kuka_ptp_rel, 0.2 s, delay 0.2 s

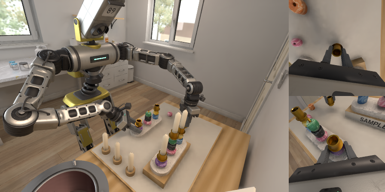R joints 63 43 -97 123 -164 42 57, 409 -5 869, 52 60 -61, 76 -65 0, 45. L joints 87 24 -100 56 -86 80 88, 579 187 887, 0 0 -100, 82 -57 0, 28. Torso joints 409. Base. Camera 782 -468 1372, -53 70 -47, 77 63 7

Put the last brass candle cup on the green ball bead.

R: PTP_REL {A1 0.54, A2 0.10, A3 0.06, A4 0.44, A5 0.61, A6 0.33, A7 -0.09}
R: GRIP(34.6)
L: PTP_REL {A1 4.53, A2 2.12, A3 -1.42, A4 10.49, A5 2.25, A6 0.97, A7 1.19}
L: GRIP(0.4)
SET_torso({t1 -3.6})
